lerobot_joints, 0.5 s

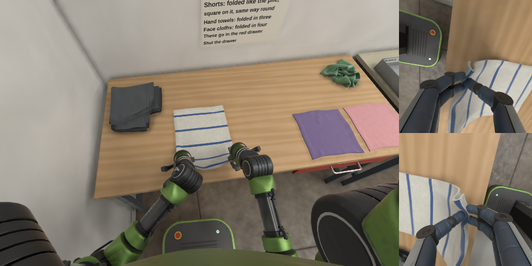R joints -4 -27 127 10 -51 163, 395 -182 925, 18 1 -98, -94 -30 -18, 1, tips 0 -9 142, 12 9 144, -12 8 144. L joints -47 -15 119 -42 -74 -122, 382 33 925, 19 2 -98, 97 17 19, 0, tips 0 6 142, 12 -8 144, -12 -7 144. Torso joints 716. Base. Head -5 60. Camera 97 -6 1705, 50 -4 -87, -9 -100 0
{"right_j1.pos": -4.5, "right_j2.pos": -26.8, "right_j3.pos": 127.4, "right_j4.pos": 10.2, "right_j5.pos": -51.2, "right_j6.pos": 163.5, "right_grip.pos": 0, "right_thumb_x.pos": 0.0, "right_thumb_y.pos": -8.9, "right_thumb_z.pos": 142.2, "right_index_x.pos": 11.5, "right_index_y.pos": 9.3, "right_index_z.pos": 144.1, "right_middle_x.pos": -11.5, "right_middle_y.pos": 8.2, "right_middle_z.pos": 144.2, "left_j1.pos": -46.8, "left_j2.pos": -15.3, "left_j3.pos": 119.2, "left_j4.pos": -41.7, "left_j5.pos": -74.2, "left_j6.pos": -122.5, "left_grip.pos": 0, "left_thumb_x.pos": 0.0, "left_thumb_y.pos": 6.5, "left_thumb_z.pos": 141.8, "left_index_x.pos": 11.5, "left_index_y.pos": -7.7, "left_index_z.pos": 144.2, "left_middle_x.pos": -11.5, "left_middle_y.pos": -7.2, "left_middle_z.pos": 144.1, "t1.pos": 715.8, "forward.pos": 0.0, "left.pos": 0.0, "turn_left.pos": 0.0, "pan.pos": -4.9, "tilt.pos": 60.0}

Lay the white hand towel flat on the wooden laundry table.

{"right_j1.pos": -4.4, "right_j2.pos": -28.8, "right_j3.pos": 116.1, "right_j4.pos": 11.2, "right_j5.pos": -47.4, "right_j6.pos": 162.5, "right_grip.pos": 0, "right_thumb_x.pos": 0.0, "right_thumb_y.pos": 7.5, "right_thumb_z.pos": 133.6, "right_index_x.pos": 11.5, "right_index_y.pos": -4.2, "right_index_z.pos": 138.1, "right_middle_x.pos": -11.5, "right_middle_y.pos": -4.9, "right_middle_z.pos": 138.2, "left_j1.pos": -49.0, "left_j2.pos": -17.1, "left_j3.pos": 108.5, "left_j4.pos": -36.4, "left_j5.pos": -70.9, "left_j6.pos": -115.3, "left_grip.pos": 0, "left_thumb_x.pos": 0.0, "left_thumb_y.pos": -9.4, "left_thumb_z.pos": 133.3, "left_index_x.pos": 11.5, "left_index_y.pos": 6.0, "left_index_z.pos": 137.9, "left_middle_x.pos": -11.5, "left_middle_y.pos": 5.2, "left_middle_z.pos": 138.5, "t1.pos": 715.8, "forward.pos": 0.1, "left.pos": -0.2, "turn_left.pos": 0.0, "pan.pos": -4.8, "tilt.pos": 60.0}
